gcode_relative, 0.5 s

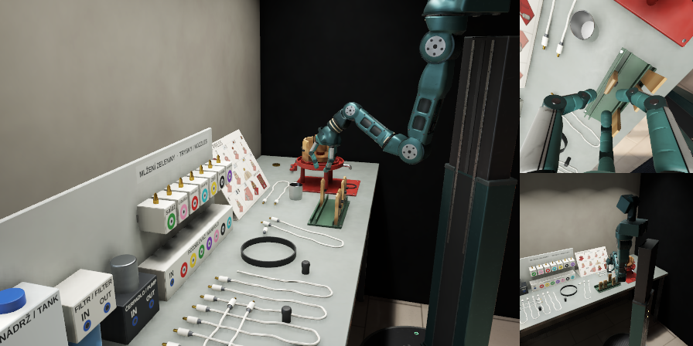R 349 -282 175, 12 -7 -99, -86 49 -14, 35, tips 0 -26 153, 22 13 153, -22 13 153. Base. Camera 926 1255 637, -20 -94 -29, -98 21 -1

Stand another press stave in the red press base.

G91 G1 X-10.0 Y-1.3 Z-28.3 A0.0 B0.0 C0.0 S34.9
